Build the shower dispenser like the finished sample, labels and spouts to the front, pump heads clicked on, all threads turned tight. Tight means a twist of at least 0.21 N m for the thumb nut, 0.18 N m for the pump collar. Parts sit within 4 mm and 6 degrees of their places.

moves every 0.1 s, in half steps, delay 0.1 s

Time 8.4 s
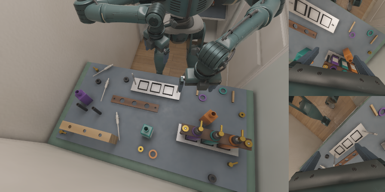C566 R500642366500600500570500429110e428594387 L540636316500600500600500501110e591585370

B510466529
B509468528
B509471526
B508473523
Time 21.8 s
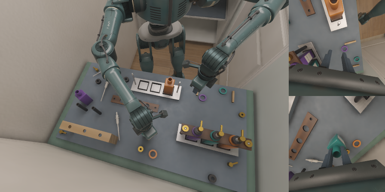C566 R487667281500600500559500419024e451609347 L549652325501600500569500572032e601583376

hold
hold
R500474502500494500500
R501450508500484500500
R509448537500462500500
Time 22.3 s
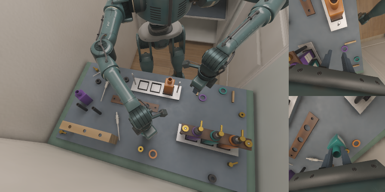C566 R487662282500600500564500423024e449606347 L549652325501600500569500572032e601583376

R515462569500442500500
R515472589500432500500e431474517
R518482600502430500500e438478519
R520488602502430500500e451492516
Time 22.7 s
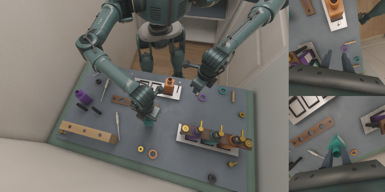C566 R491655300500600499592500461024e435601351 L549652325501600500569500572032e601583376

R520486602502430500500e457494517
R520486602502428500500
R520488602502428500500
R520488602500430500500
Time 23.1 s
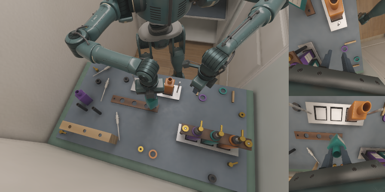C566 R495652322500600499599500515024e427600354 L549652325501600500569500572032e601583376

R520488602500430500500
R521492596502430500500
R517502586502434500500
R512524553502454500500
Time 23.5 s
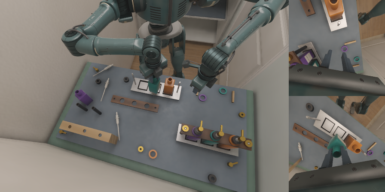C566 R499650343501600499578500562024e425600355 L549652325501600500569500572032e601583376

R505536518502476498500
R502526504502490498500
R500510500500498500500
hold
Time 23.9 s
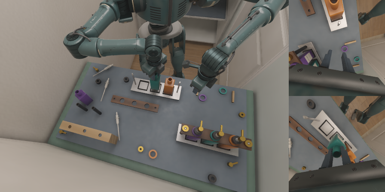C566 R500656345501600500571499571024e425602355 L549652325501600500569500572032e601583376

hold
hold
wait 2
R500510500
R500520498
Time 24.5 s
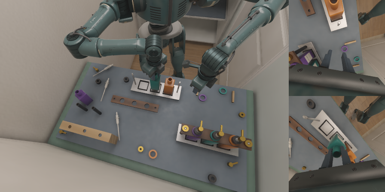C566 R500657345501600500571499570024e425603355 L549652325501600500569500572032e601583376

R500522500500502500500e500502500
R500518500
R502516500
R500514500
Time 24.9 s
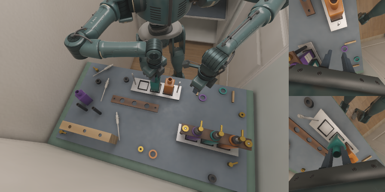C566 R500661345501600500572499570024e425604354 L549652325501600500569500572032e601583376

R500508500
hold
hold
R500502500500500500510
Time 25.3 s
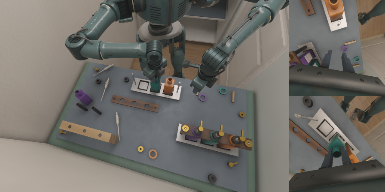C566 R500662345501600500572500570024e425604354 L549652325501600500569500572032e601583376

R500502500500500500508
hold
hold
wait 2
R500476500
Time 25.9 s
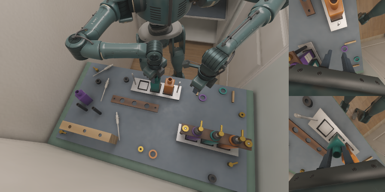C566 R500662345501600500572500570032e425605354 L549652325501600500569500572032e601583376

R498452500500502500500
R494440498498520498500
R484442495496540496512
R465462489494554496500
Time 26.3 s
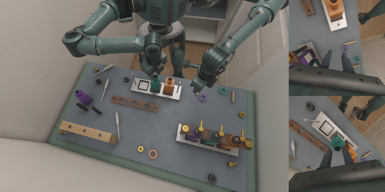C566 R499650345503600498582499558037e423599356 L549652325501600500569500572032e601583376

R445484486492562497500
R435496483492566497500
R433500481492568497500
R433502481490568499500e451498538
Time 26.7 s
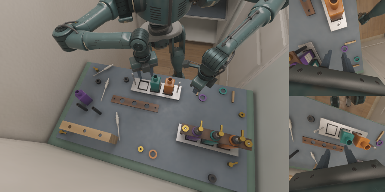C566 R485648341502600491599499512044e411599363 L549652325501600500569500572032e601583376

R431500483490568501500e455496539
R431500483492568501500e463498535
R431500483492568503500
R431500485492568505500
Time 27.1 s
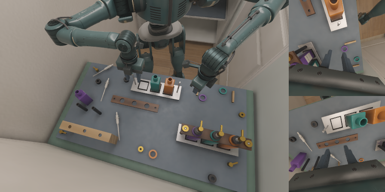C566 R470648337494599485592499460044e403599371 L549652325501600500569500572032e601583376

R431500485494568506500
R429500485494568506500
R429500485493568508500
R429500486495568508500
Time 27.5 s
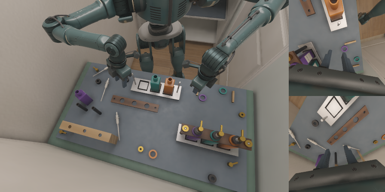C566 R454648334482597486559499420044e398601377 L549652325501600500569500572032e601583376

R429500488495568510500
R431500489497566510500
R431500489499566510500
R431500489499568510500
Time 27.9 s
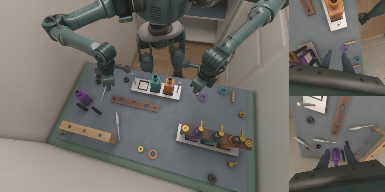C566 R438648331471596497512500401044e396602379 L549652325501600500569500572032e601583376

R433500489499568510500e498496504
R433500491501568510500
R433498491501566508500
R435500491503566508500
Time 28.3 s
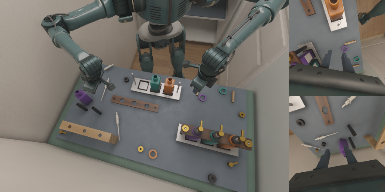C566 R423648329467593514460500408044e395602380 L549652325501600500569500572032e601583376

R436500491505568508500e507490492
R438500491507566509500e508474495
R438496491506566506500e511470491
R441498489506566506500e513484487
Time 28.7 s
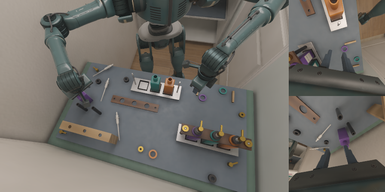C566 R409648327475590535420500441044e397598378 L549652325501600500569500572032e601583376

R441502489508566505500e515498481
R449510490508564503500e518504475
R458520493508560503500e520504475
R478532502506540502500
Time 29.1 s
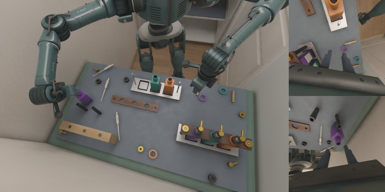C566 R397651325494587549401500486044e401598373 L549652325501600500569500572032e601583376

R493538510502522502500
R499524508
hold
hold
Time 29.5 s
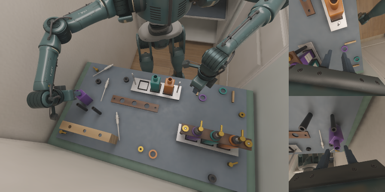C566 R396656327498587550400500496044e400600374 L549652325501600500569500572032e601583376

hold
hold
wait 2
R499514508500498500500
R499528516
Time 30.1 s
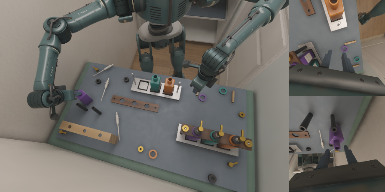C566 R397656327497587550400500496044e400600374 L549652325501600500569500572032e601583376

R496536522500498500500
R498538520500498500500
R499532518
R499520512
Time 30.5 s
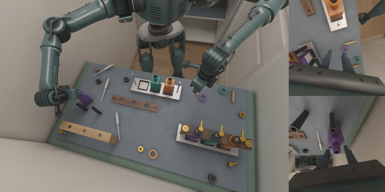C566 R396664331496587550400499494044e397603378 L549652325501600500569500572032e601583376

R500510506
hold
hold
R500500500500500500475
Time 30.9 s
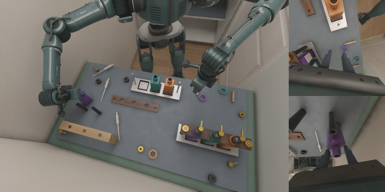C566 R396666332496587550400499494044e396603379 L549652325501600500569500572032e601583376

hold
hold
hold
hold
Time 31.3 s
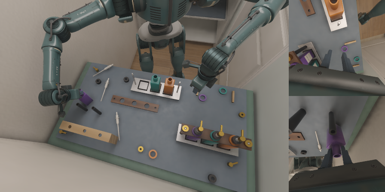C566 R396666332496587550400499494024e396603379 L549652325501600500569500572032e601583376

hold
R500500500500498500494
hold
R500500500500500500500
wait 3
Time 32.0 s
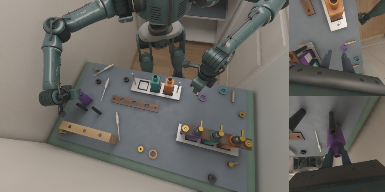C566 R396666332496587550400499493024e396603379 L549652325501600500569500572032e601583376

hold
R502474500500502500500
R510448499500506500500
R543436491500516500500
R579436484500524500500
